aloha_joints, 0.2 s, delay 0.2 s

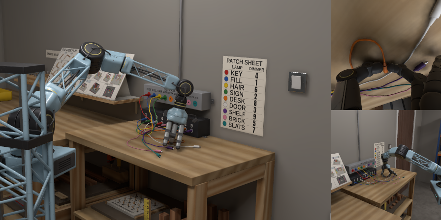R joints -6 61 -63 85 53 83 94, 680 -322 5, -16 18 -97, -92 -38 8, 8, tips 0 -19 157, 30 125 157, 0 12 161, -30 125 157. Torso joints 410. Base. Camera -1297 -1089 573, 91 37 -19, 38 -93 1
[-0.111, 1.067, -1.102, 1.484, 0.918, 1.447, 1.640, 0.05, 0.000, -0.019, 0.157, 0.030, 0.125, 0.157, 0.000, 0.012, 0.161, -0.030, 0.125, 0.157, 0.410, 0.000, 0.000, 0.000]

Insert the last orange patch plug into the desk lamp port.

[-0.110, 1.071, -1.101, 1.484, 0.916, 1.449, 1.640, 0.00, 0.000, 0.003, 0.143, 0.030, 0.115, 0.165, 0.000, -0.022, 0.132, -0.030, 0.113, 0.166, 0.409, 0.000, 0.000, 0.000]
